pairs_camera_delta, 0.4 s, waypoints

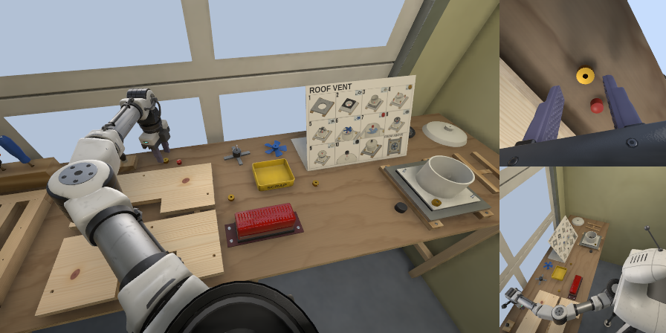R -323 -45 805, 0 69 73, 18 -72 67, 44. Base. Camera 605, 0 -68 -73

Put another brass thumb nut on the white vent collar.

position x=-3 y=+18 z=+26 rotation rx=+0.1 ry=+0.0 rz=+0.0 | base forward=+0 left=+0 turn_left=+0.0
